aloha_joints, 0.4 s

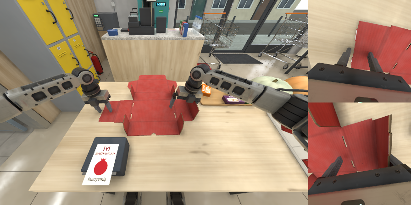R joints 69 36 -75 84 80 -83 44, 501 -150 24, 0 17 -98, 3 -98 -17, 110. L joints 68 50 -75 88 80 -84 36, 487 266 15, 0 -8 -100, 0 -100 8, 51. Torso joints 364. Base. Head 0 45. Camera 121 0 439, 71 0 -71, 0 -100 0
[1.179, 0.871, -1.310, 1.527, 1.389, -1.466, 0.625, 0.46, 1.206, 0.627, -1.310, 1.474, 1.396, -1.456, 0.775, 1.00, 0.364, 0.000, 0.000, 0.000, -0.001, 0.787]

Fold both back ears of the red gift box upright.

[1.164, 0.874, -1.310, 1.585, 1.379, -1.458, 0.700, 0.46, 1.206, 0.620, -1.310, 1.473, 1.393, -1.456, 0.782, 1.00, 0.364, 0.000, 0.000, 0.000, -0.002, 0.787]
